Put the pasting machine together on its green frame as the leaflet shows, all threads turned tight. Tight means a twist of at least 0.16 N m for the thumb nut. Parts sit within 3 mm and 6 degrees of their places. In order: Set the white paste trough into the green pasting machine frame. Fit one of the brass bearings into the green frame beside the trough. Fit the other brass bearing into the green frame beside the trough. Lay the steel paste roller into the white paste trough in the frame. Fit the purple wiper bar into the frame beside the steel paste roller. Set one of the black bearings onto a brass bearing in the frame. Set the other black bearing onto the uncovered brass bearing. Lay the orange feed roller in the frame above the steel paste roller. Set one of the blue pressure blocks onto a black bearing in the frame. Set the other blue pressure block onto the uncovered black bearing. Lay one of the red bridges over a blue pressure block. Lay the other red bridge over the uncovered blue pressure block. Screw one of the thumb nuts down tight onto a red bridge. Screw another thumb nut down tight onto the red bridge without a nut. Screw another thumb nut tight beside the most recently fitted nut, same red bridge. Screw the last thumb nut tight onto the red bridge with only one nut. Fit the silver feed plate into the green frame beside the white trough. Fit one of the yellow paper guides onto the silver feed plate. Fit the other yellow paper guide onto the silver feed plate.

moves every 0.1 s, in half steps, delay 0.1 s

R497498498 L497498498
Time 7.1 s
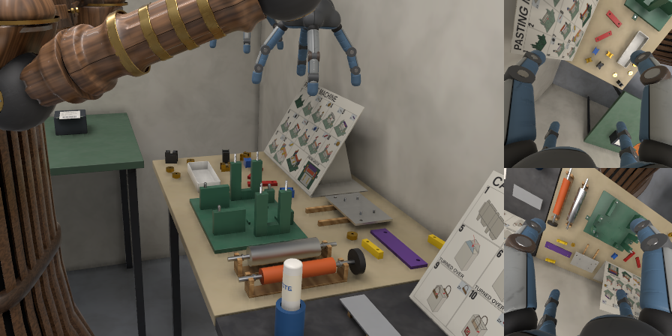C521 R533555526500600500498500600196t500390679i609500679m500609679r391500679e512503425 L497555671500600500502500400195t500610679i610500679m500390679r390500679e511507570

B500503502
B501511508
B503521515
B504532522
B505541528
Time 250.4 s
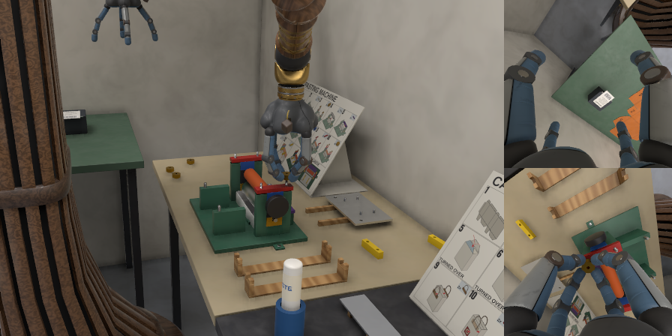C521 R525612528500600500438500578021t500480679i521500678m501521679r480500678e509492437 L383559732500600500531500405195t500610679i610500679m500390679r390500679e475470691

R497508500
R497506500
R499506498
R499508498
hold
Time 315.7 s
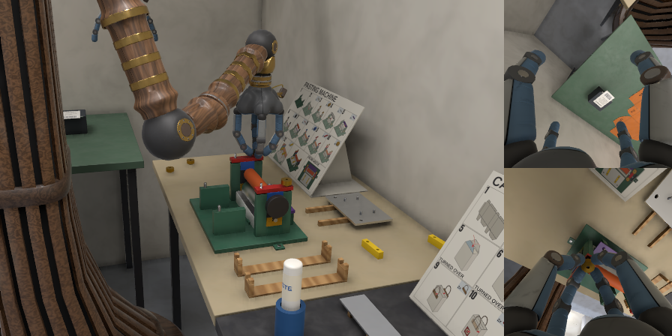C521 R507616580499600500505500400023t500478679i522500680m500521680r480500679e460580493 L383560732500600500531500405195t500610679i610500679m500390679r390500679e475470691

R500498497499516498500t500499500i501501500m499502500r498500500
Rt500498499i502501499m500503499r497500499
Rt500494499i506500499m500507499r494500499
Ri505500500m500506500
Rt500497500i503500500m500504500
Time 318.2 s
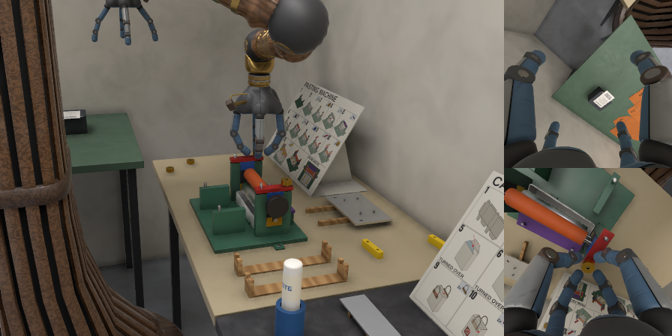C521 R507616580501600500483500599036t500472679i528500679m500528679r473500678e522522479 L383560732500600500531500405195t500610679i610500679m500390679r390500679e475470691

R500498497501398502500
R499498496500398500500
R499498498500400500500t500503500i496500500m500497500r502500500e528436534
R499498498500400500500t500504500i494500500m500495500r504500500
R500498497500400500500t500504500m500495500
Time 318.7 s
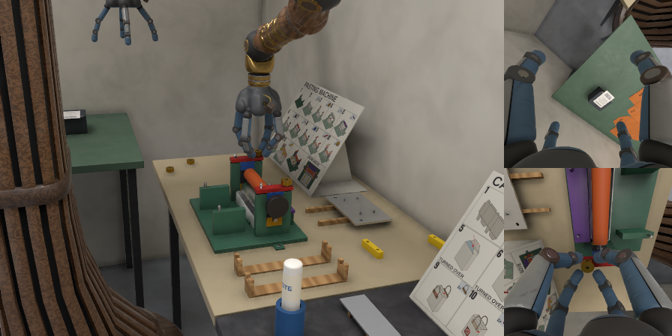C521 R507616580500600500413500549035t500473679i527500679m500527679r473500678e530504487 L383560732500600500531500405195t500610679i610500679m500390679r390500679e475470691

R497498497498400501500t500504500i494500499m500495499r504500500
R499498498500408500500t500504501i494500500m500495500r504500501e515448538
R500500497500446500500t500502500i499500500m500495500r504500500
Rt500499500m501500500r505500500
Rt500506497i491499495m501492496r507500496
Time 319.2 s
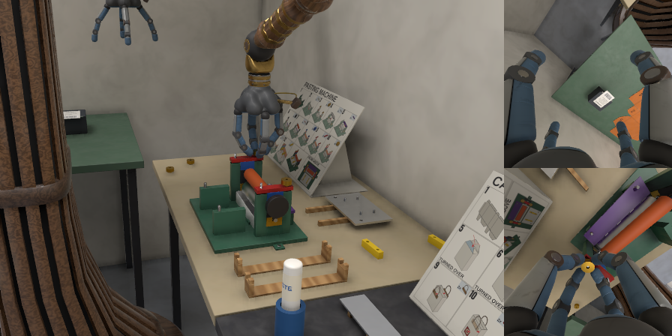C521 R507616580500600499405500469024t500478680i522501680m499522680r478500680e535491495 L383560732500600500531500405195t500610679i610500679m500390679r390500679e475470691

R500500497502500499500t500514493i479499489m501482490r517500490
Rt500516492i476499487m500479488r520500488
hold
R497498497500510500500i478498488m501479488
R499498498501550502500r520500488
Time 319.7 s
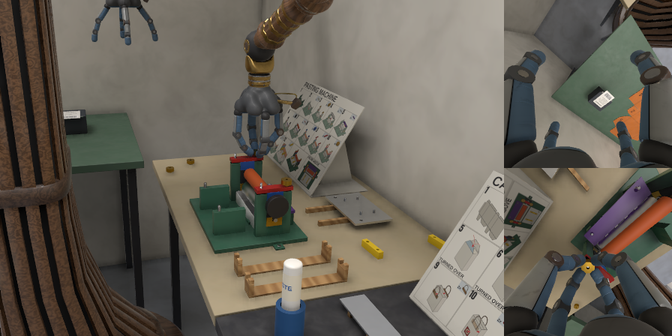C521 R508616580501600500404501470021t500480679i520501679m499520679r479500679e534491495 L383559732500600500531500405195t500610679i610500679m500390679r390500679e475470691

R499498498501588502500i479499488
R499498496502602499500t500515492i476501486m498478487r520498488
R497498497502604499500t500517490i474502484m498476485r523498486e481558469
R497498497500604500500t500518489i471502482m498473483r526497484
R499498498500602500500t500519489m498472482r527497483
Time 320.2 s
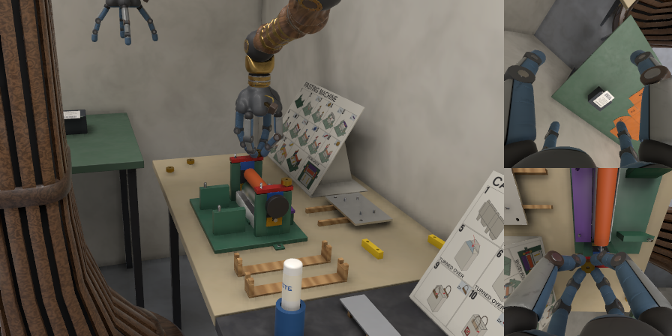C521 R507616580500600500410500544020t500480678i520500679m501520678r480501678e530504487 L383559732500600500531500405195t500610679i610500679m500390679r390500679e475470691

R499498498500602500500
R499498498502604499500i471502481e469562477
R499498498502604499500
R499498498502604499500
R500498497502604499500
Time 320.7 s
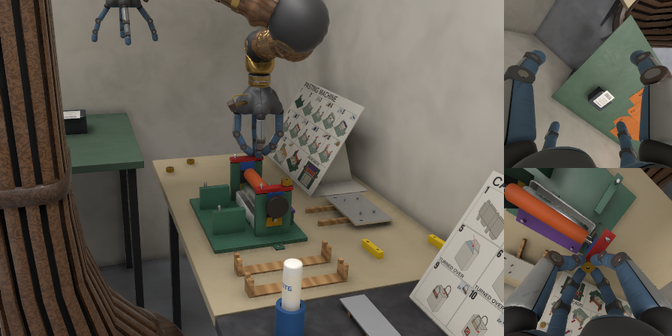C521 R507616580500600500499500600020t500480678i520500679m500520678r480501678e522522479 L383559732500600500531500405195t500610679i610500679m500390679r390500679e475470691

R500498497500602500500e456566486
R500498497500602500500
R499498496502596499500
R499498496502574499500e463546498
R499498496500550500500
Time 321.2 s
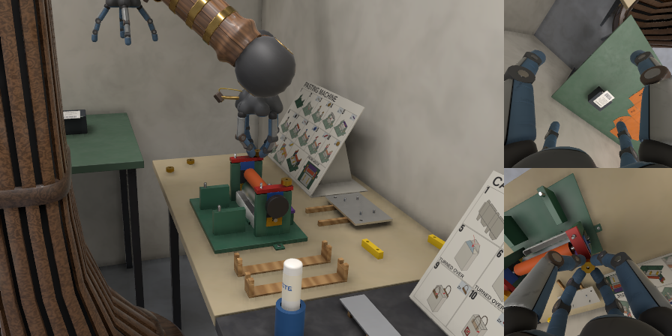C521 R507616580500600500576500565020t500480678i520500679m500520678r480501678e508542475 L383560732500600500531500405195t500610679i610500679m500390679r390500679e475470691

R500498497499538498500
R499498498499536498500t500516491i475503485m498475485r523497486
R499498496502538499500t500518490i472503483m498473483r526497484
R499498496502538499500t500516491i475503485m498475485r523497486
R499498496500538500500t500513493i479503488m498479488r519497489
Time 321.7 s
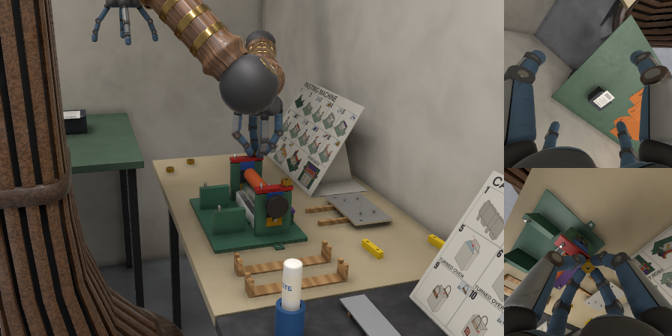C521 R507616580500600500596500527020t500480678i520501679m500520678r480500678e501550475 L383560732500600500531500405195t500610679i610500679m500390679r390500679e475470691

R499498496500538500500t500515491i476503486m498477486r522497487e481520509
R499498496499538498500t501517490i473503484m498474484r525497485
R499498496499538498500t501519489i471503482m497471482r527497483
R499498496500538500500i470503481
R499498496500538500500i470504481r527496483
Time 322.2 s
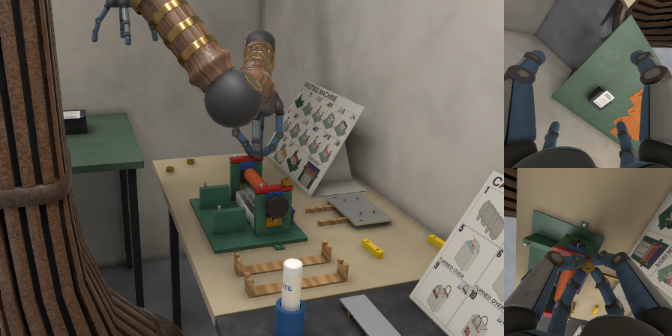C521 R507616580500600500599500486020t500480678i520500679m501520678r481501678e494557477 L383560732500600500531500405195t500610679i610500679m500390679r390500679e475470691

R497498497500538500500t501519489m495472482
R497498497499538498500e484516509
R500498497499540498500t501519489i471507482m493472482r526493484e505496503
R499498496500540500500e505496503
R499498496500540500500t501519489i470509481m492472482r526491484e501500502
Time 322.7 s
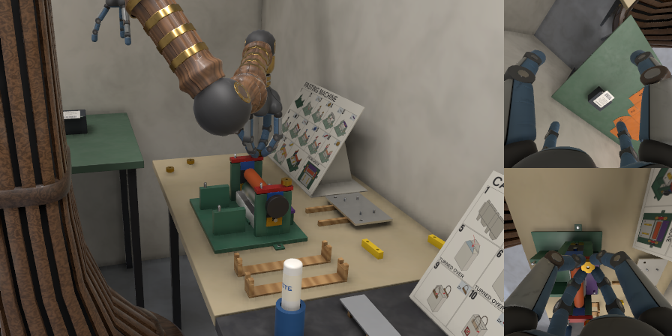C521 R507616580500600500587500452020t500480678i520498679m503519678r481503678e488561478 L383559732500600500531500405195t500610679i610500679m500390679r390500679e475470691

R499498496500540500500e508496501
R500498497500540500500t501519489i470511481m490472482r525490484
R499498496500484500500e498502504
Rt501519489i472515482m488473482r527487483
hold
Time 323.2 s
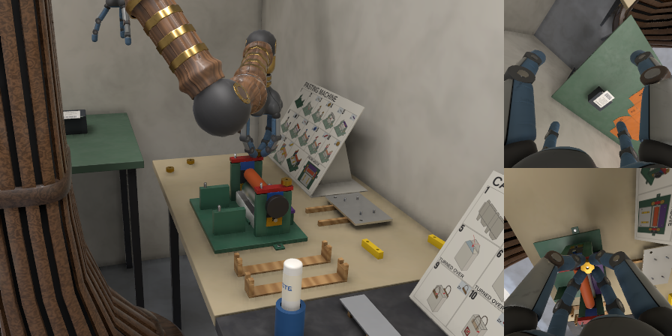C521 R508616580500600500578500438020t500480679i518497678m503519678r480503678e488562478 L383560732500600500531500405195t500610679i610500679m500390679r390500679e475470691

hold
Rt501519489i473512482m490472482r528488482
R497498497t501519489
Rt501520489i473513482m489473482r528487482
Rt501520488
Rt501520488r529487481
Rt501513493i485500492m496483491r518493490
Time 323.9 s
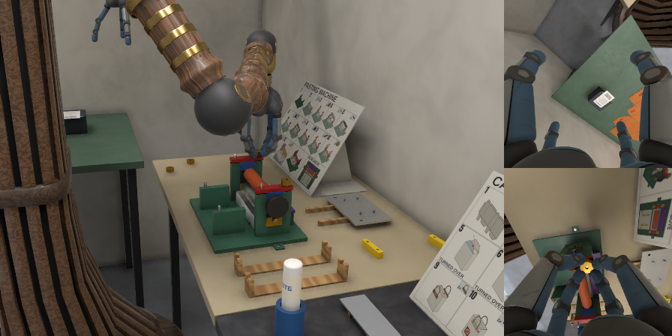C521 R508616580500600500581500442020t500479679i513512675m500518678r479500679e489561478 L383560732500600500531500405195t500610679i610500679m500390679r390500679e475470691

Rt500504498i504490503m501498499r503500498
Rt500501499i515489509m508504502r498503501
Rt500501499i516489508m506505502r497503501
Rt500501498i516489507m502505501r496502500
Rt500500498i514490505m502505500r496500500
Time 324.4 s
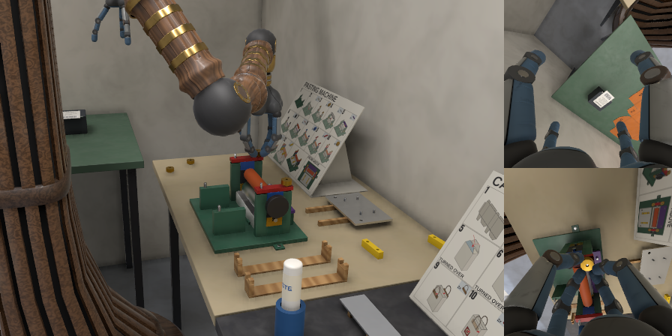C521 R508615579500600500581500441025t500475680i510515673m497520678r479501679e488561478 L383559732500600500531500405195t500610679i610500679m500390679r390500679e475470691

R497502500t500497499i511493502m501506500r495499500
Ri507492501r497499500
Ri504495501r498499500
hold
Rr500499500
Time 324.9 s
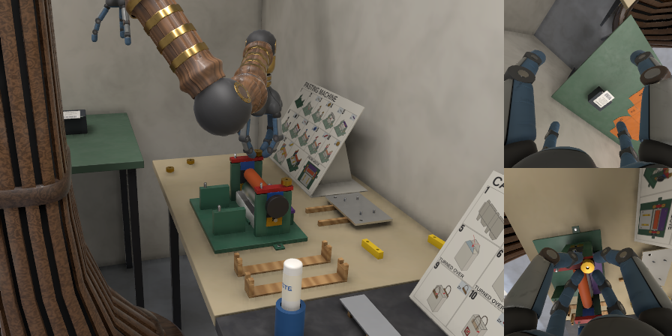C521 R508616580500600500581500442034t500473679i528499678m499527678r473501679e488561479 L383560732500600500531500405195t500610679i610500679m500390679r390500679e475470691

Ri499501500m501500500
R497496497
R497490497e513488497
R496480495e529476496
R493462498500498500500e546464497
R484456509500492500500t500496500i504500500m500504500r496500500e558452505
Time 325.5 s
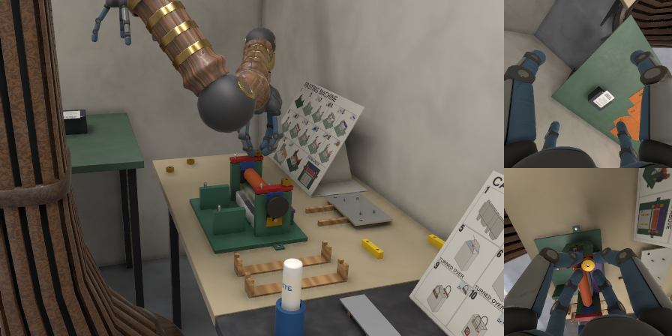C521 R507614580500600500581500442034t500473679i527500678m500527679r473500679e491559478 L383560732500600500531500405195t500610679i610500679m500390679r390500679e475470691

R467466523500480500500e567444518
R450486534500472500500e552460534
R439504540501466502500e528486544
R438518544501464502500e515500551
R439526543500464500500e509504553
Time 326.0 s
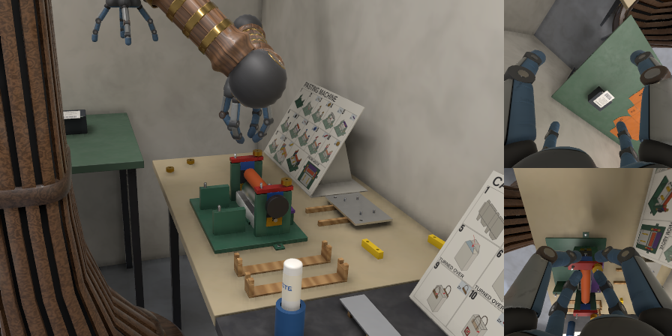C521 R499607586501600500590499456042t500469679i531500678m500530678r470500679e505549484 L383560732500600500531500405195t500610679i610500679m500390679r390500679e475470691

R438530541500464500500e508504554
R436532543501464502500e506504556
R438534541501464502500e503504558
R436534543501464502500e500504561
R438534544501464502500e499504562
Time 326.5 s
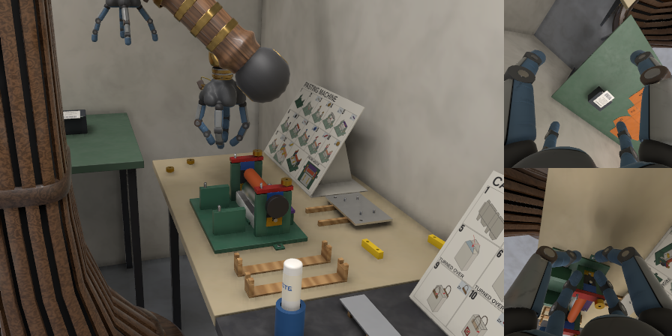C521 R482615599500600499600500490042t500469679i531500678m500531679r469500679e507550500 L383560732500600500531500405195t500610679i610500679m500390679r390500679e475470691

R438532544503464500500e497504564
R438532541502464499500e493504565
R438534541502464499500e490502567
R436534543501464502500e489502569
R438532544501464502500e478512562
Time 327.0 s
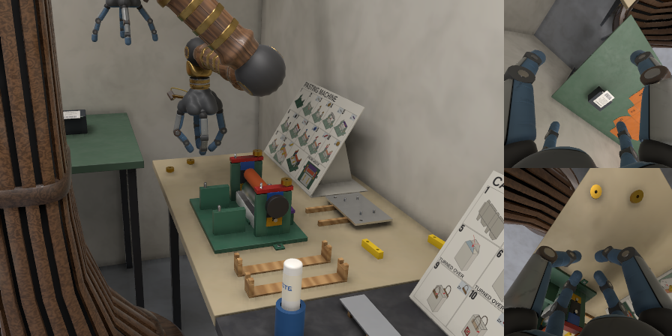C521 R463626613501600499596500529042t500469679i531500679m500531679r469500679e506550519 L383559732500600500531500405195t500610679i610500679m500390679r390500679e475470691

R439532543503464500500e469516559
R438534541503464500500
R439532543503464500500
R438532544501464502500
R445534538501468502500e473496563
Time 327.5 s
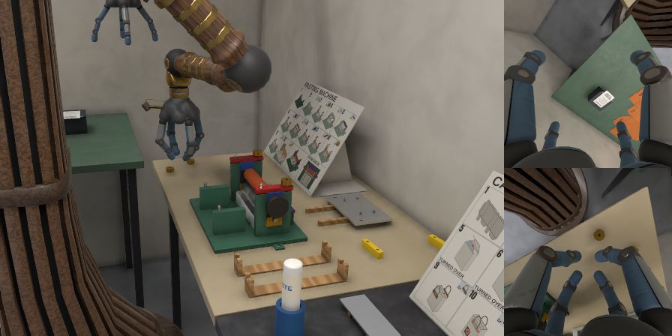C521 R448635625501600499582500558042t500469679i531500679m500531679r469500679e499553538 L383559732500600500531500405195t500610679i610500679m500390679r390500679e476470691

R462534526503478500500e480498544
R478526514503488500500
hold
R497500497
hold
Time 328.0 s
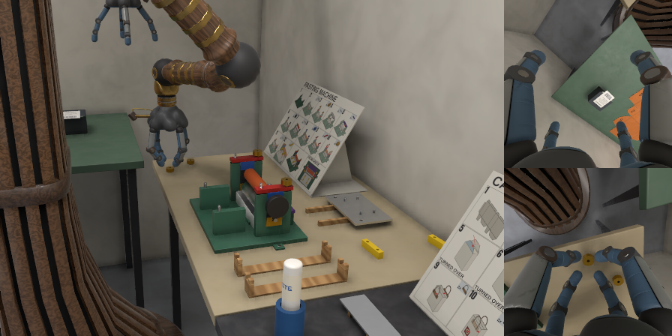C521 R437644633500600499567500574042t500469679i531500679m500531679r469500679e493553549 L383560732500600500531500405195t500610679i610500679m500390679r390500679e476470690

hold
R502516499
R504532499500498500500t500502500i498500500m500498500r502500500
R502532499t500504500i496500500m500496500r505500500
R500524497t500504500m500496500
